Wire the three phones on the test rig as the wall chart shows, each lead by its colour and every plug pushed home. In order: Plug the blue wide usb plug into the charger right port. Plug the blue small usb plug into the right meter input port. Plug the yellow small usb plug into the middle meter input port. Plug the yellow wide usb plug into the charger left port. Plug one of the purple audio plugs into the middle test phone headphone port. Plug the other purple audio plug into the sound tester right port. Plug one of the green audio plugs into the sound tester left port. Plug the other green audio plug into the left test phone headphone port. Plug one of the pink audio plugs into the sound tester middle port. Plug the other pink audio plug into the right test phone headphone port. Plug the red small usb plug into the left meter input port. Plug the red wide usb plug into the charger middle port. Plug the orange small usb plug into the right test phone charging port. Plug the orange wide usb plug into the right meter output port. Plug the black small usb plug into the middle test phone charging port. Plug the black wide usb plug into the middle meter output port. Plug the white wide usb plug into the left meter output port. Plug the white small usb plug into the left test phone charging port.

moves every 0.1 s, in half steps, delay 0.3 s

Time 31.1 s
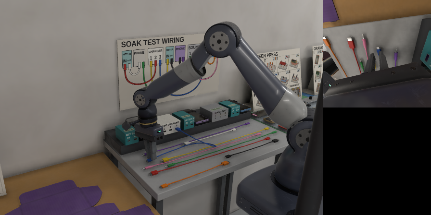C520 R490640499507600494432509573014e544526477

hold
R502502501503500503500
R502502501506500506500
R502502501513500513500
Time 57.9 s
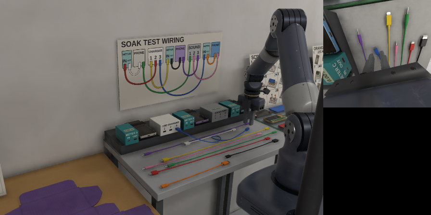C520 R599637570500600500569500427019e602519510

R501508498500500500481
hold
R501502498
hold
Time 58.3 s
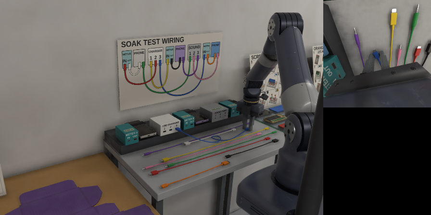C520 R599643570500600499571499430019e601522513

hold
hold
R501488498500498500500
R501470498500492500500
R499440497500480500500
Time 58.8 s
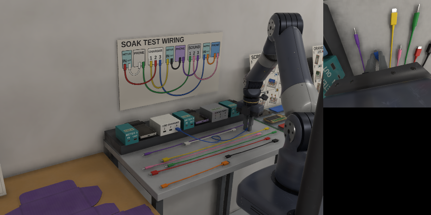C520 R599643570500600500572500430011e601522513

R499418497500466500500
R497424497500448500500
R494444498500432500500
R492466497500428500500
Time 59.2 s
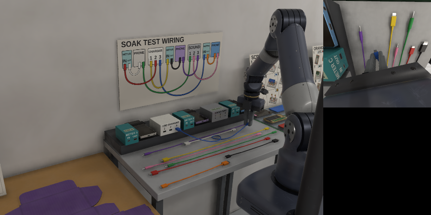C520 R599634570500600500579500438011e601519509

R492484497500428500500
R492496499500426500500
R491502501502426501500
R487508508506428502500
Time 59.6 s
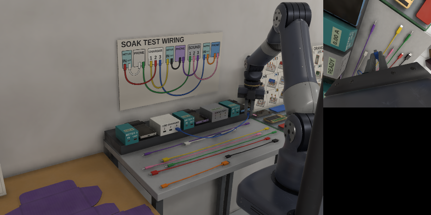C520 R597623569500600500599500484011e601514502

R482512515509436503500
R478518526513454505500
R476522534516474508500
R478520533514488507500
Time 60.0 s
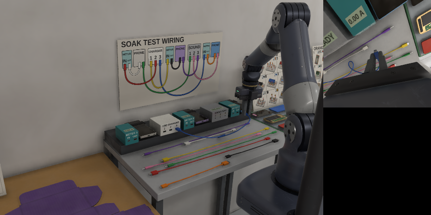C520 R595624571499600502593500538011e600514503

R485514525511496506500
R491508514507500504500
R496504505
hold
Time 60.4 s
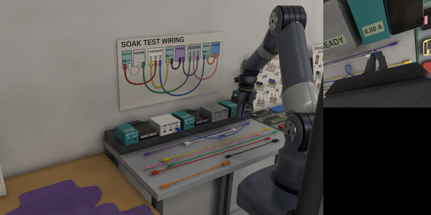C520 R590629577493599512584499554011e599516506

hold
hold
R496498505
R492496512
R490498516
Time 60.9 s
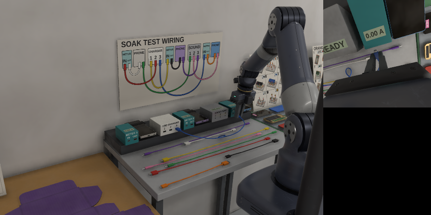C520 R589630579492599514584499554011e599517507

R490500516
R490500516
R489498519
R489498519
